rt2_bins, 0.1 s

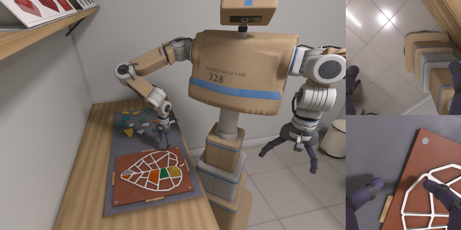R 225 -277 64, 1 0 -100, 53 85 0, 57, tips 0 -37 146, 0 36 146. L 324 261 284, 0 0 -100, 0 -100 0, 126, tips 0 75 146, 0 -74 147. Base. Camera 868 157 753, -72 -42 -55, -49 87 -3

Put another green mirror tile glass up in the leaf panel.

0 109 118 127 128 128 136 140 128 128 128 128 128 128 128 128 128 128 128 128 0 128 128 128 128 128 128 128 128 128
